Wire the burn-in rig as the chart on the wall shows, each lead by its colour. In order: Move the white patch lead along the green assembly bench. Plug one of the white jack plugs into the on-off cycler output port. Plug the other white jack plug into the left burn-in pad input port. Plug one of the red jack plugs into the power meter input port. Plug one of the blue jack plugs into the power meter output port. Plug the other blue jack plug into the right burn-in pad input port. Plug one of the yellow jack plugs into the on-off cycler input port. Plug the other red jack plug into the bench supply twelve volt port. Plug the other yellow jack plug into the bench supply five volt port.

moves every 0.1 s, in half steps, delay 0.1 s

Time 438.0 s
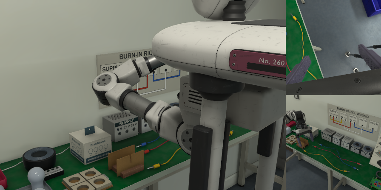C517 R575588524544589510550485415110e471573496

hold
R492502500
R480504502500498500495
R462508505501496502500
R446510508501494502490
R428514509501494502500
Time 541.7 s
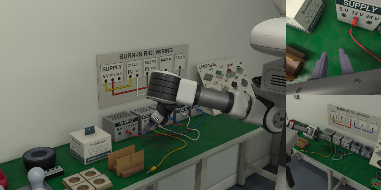C517 R500641556440579515523499597026e515563465

R527510452499458498500
R525512453498460501500
R523512451498460501500
R521512452500460500500
R520512454500460500500
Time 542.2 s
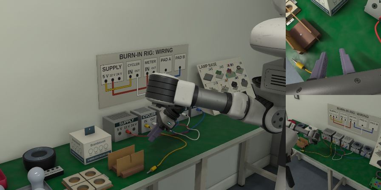C517 R507643544439579493488500599029e514565469

R520512456500460500500e497508511
R518512457499460498500
R516512456499458498500
R514514456500458500500e497510503
R514514458500460500500e503486510
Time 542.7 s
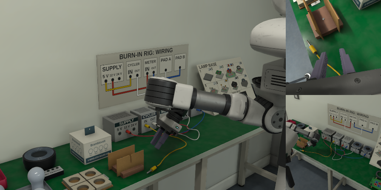C517 R511646533445579472454500589029e513568470

R515512460500462500500e502486508
R514510462500464500500
R513510467499470498500
R511510474499476498500e502496501
R509506483500482500500e504482507
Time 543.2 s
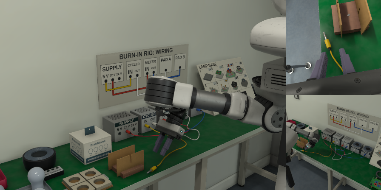C517 R515649523457579456429500570029e513567470

R505504488500488500500e507474510
R502502493500494500500
hold
hold
hold
R494506494
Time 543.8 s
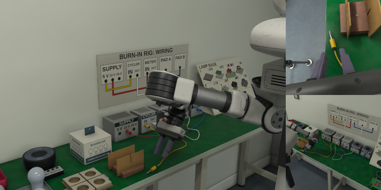C517 R516650521459579454425500566029e514564471

R487516485
R478526477500502500500
R475532472
R477534473500502500500
R483534480500502500500
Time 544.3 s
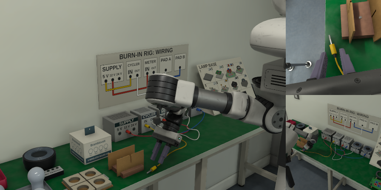C517 R512655516459579454425500566029e514566468

R488530487
R491522492
R497512497
R500504500
R500504500
hold
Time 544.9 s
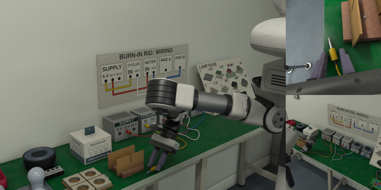C517 R510660514459579454426500567029e514569466

hold
R500502500500500500471
R500500500
hold
hold
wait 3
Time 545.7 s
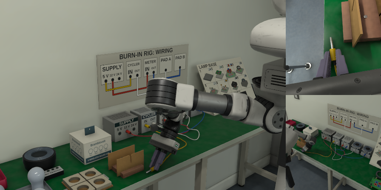C517 R510660514459579454426500567013e514569466

R504492507500504500500
R510482514500510500500
R520470523500516500500
R526462530500520500500
R526456538500526500500
R521454542500532500500
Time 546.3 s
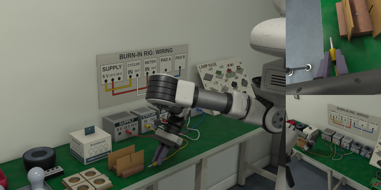C517 R514654519453579460434500575013e515563469

R511460545500536500500
R501470546500540500500
R491478547500540500500e501498496
R484482544500540500500e497514484
R479486542500540500500e499512482
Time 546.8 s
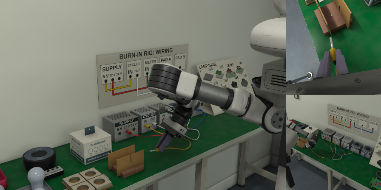C517 R515645530443579477462500593013e515560469

R477488542500540500500e502498485
R477490542500540500500e504494484
R475492541500540500500e501508477
R472494540500540500500e496528468
R469496541501540502500
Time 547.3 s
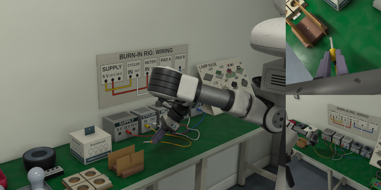C517 R509643541439579497496501600013e515562464

R466498540502540501500
R465500538500540500500
R463502536500538500500
R461504537500540500500
R459508537502540499500
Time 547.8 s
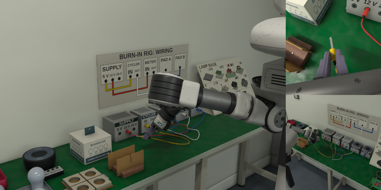C517 R501643550440579516527501596013e516563459

R459510536500540500500
R459514536500540500500
R459516537500540500500
R460520535502538499500e499508498
R464522532502534499500
